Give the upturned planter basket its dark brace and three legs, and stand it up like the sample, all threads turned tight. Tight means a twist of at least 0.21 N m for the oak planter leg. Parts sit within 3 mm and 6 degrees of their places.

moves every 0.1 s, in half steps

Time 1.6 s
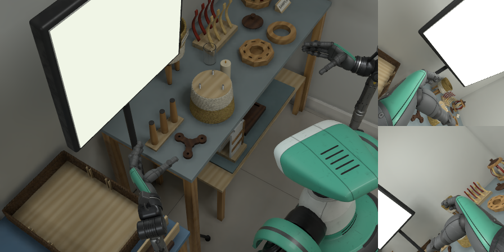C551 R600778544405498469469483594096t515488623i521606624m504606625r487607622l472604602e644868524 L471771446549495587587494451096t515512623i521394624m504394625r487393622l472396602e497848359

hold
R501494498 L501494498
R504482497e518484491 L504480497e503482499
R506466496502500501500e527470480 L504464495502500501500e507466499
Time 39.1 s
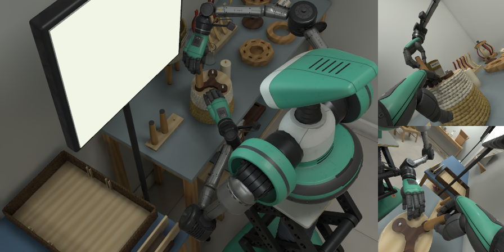C551 R503813570501600500443501418015t515532624i520562625m504563625r488557622l472559610e594763577 L520847554483566573523575438078t515500624i521407625m504407625r487406622l472405607e498841426

R496504502499606502500
R497504503499582502500 Li499501501m501512500
R497504503499556502500
R497504503500546500500t502533485i500480492
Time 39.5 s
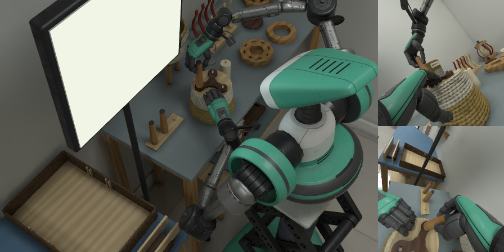C551 R502813570500600499407500463015t515532624i520562625m504562625r488557622l472559610e607753577 L520847554483566573524575438078t515500624i521407625m504406625r487406622l472405607e498840426

R497504500500544500500 Li500501500
R496504499501540498500e488422453
R497504503501526498500e483428452
Lm501513500
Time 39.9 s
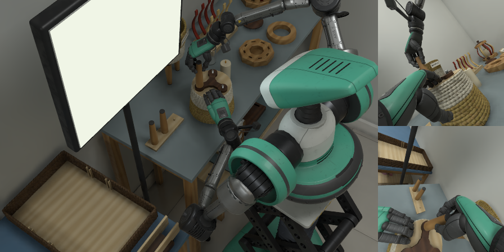C551 R502813569500600499400500493015t514532624i521561625m504563625r488557622l472559610e606740569 L520847554483566573524575438078t515500624i521406625m504406625r487406622l472405607e498841426

Rt504530487i499483493
Rt504533485i499481492 Li500502500
Rt503527489i499485494m501489495
Rt501511497i499494498m500496498
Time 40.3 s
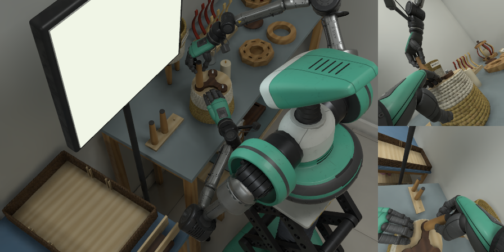C551 R502813569500600500400500494015t514532624i521561625m504563625r488557622l472559610e606739569 L520847554483566573524575438078t515500624i521407625m504406625r487406622l472405607e498841426

R497504503500496500500t500499500i500501500m500501500 Lm500513499
R497504503500482500500t500499500i500501500m500501500r500502500l500502500
R497504503500466500500t500499500i500502500m500502500r500503500l500503500
R499504504500438500500t499499500i500502500m500502500r500503500l500503500
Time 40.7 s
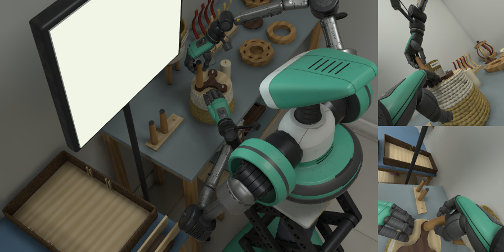C551 R502813570500600500402500481020t515529624i521563625m504564625r488559622l472560610e606744572 L520847554483566573523575438078t515500624i521407625m504407625r487406622l472405607e498841426

R499500504500408500500t499496499i500505500m500505500r500506500l500506500
R500500506500394500500t500491499i500509500m500508500r500513500l500512500
R500500503499390502500t501492500m500506500r500512500l500512500 Li501501500
R499498502497390500500t501496500 Li501501501
